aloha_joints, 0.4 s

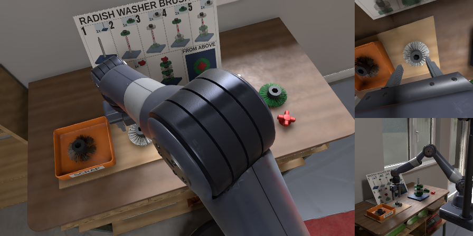R joints -32 51 68 0 61 23, 525 289 93, 1 0 -100, 16 -99 0, 62. Torso joints 455. Base. Camera 191 171 718, 47 -1 -88, -14 -99 -6
[-0.555, 0.888, 1.179, -0.002, 1.068, 0.393, 0.56, 0.455, 0.000, 0.000, 0.000]

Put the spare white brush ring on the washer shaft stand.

[-0.542, 0.897, 1.199, -0.005, 1.041, 0.382, 0.56, 0.455, 0.000, 0.000, 0.000]
